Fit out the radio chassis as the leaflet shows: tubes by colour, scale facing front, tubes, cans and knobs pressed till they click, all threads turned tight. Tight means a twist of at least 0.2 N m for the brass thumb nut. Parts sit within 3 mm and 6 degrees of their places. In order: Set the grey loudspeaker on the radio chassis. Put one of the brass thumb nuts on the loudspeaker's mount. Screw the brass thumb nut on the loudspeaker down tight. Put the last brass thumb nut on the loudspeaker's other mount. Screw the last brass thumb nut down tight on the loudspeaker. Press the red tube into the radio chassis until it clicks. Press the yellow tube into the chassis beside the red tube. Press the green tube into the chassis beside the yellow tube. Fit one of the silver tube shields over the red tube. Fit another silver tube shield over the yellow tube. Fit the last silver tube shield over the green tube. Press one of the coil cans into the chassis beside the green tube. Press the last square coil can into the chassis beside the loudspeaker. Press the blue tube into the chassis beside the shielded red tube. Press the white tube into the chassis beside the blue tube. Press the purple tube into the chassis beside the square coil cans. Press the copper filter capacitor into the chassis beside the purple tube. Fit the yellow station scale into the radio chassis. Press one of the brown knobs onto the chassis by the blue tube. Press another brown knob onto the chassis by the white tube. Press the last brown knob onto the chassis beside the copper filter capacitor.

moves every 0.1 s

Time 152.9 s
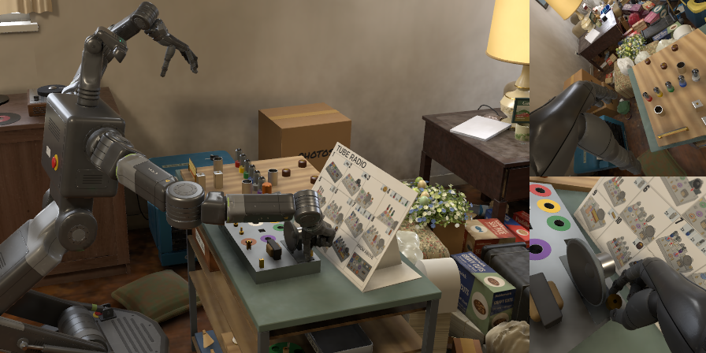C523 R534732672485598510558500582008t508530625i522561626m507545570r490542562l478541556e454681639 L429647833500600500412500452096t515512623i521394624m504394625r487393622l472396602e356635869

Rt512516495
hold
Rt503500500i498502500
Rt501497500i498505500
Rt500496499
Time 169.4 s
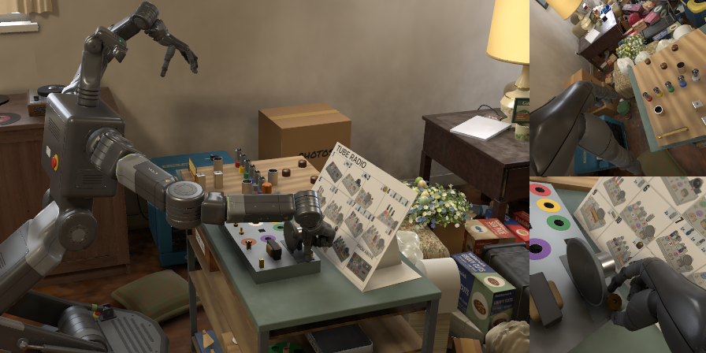C523 R534732672485598510558500582012t503527625i527565626m507545570r490542562l478541556e454681639 L429647833500600500412500452096t515512623i521394624m504394625r487393622l472396602e356635869

Rt504511499i498489498
Rt511514498i492486496
Rt512514498i492486496
Rt513509499i493489496
Rt513509499i494490496
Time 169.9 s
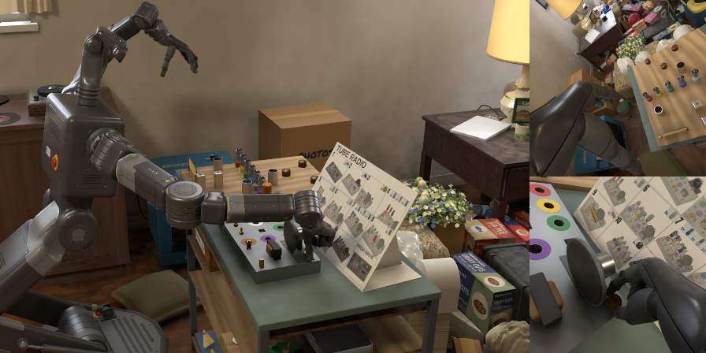C523 R534732672485598510558500582001t502534625i527557626m507545570r490542562l478541556e454681639 L429647833500600500412500452096t515512623i521394624m504394625r487393622l472396602e356635869

Rt514510498i494490495
Rt514511497
Rt514513496i494488495
Rt514514495
Rt513515495i495487495
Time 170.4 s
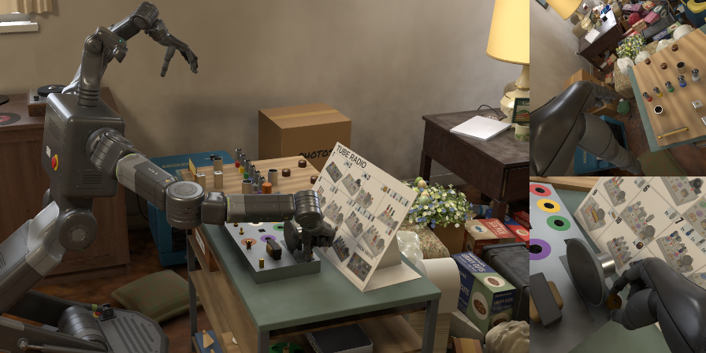C523 R535732672485598510558500582008t508529625i521561626m507545570r490542562l478541556e454681639 L429647833500600500412500452096t515512623i521394624m504394625r487393622l472396602e356635869

Rt512517495
hold
Rt503499499i498503499
Rt501496499i498506499
Rt499497499i500505500
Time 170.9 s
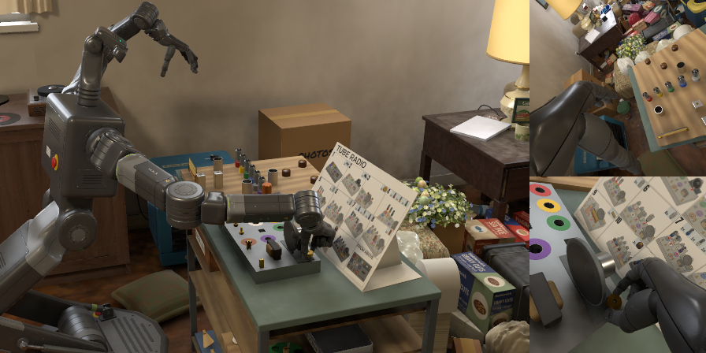C523 R534732672485598510558500582013t516527624i515565625m507545570r490542562l478541556e454681639 L429647833500600500412500452096t515512623i521394624m504394625r487393622l472396602e356635869

Rt493499500i506502500
Rt487503500i512497500
Rt485507500i514493500
Rt490508500i509492500
Rt500510500i502491499
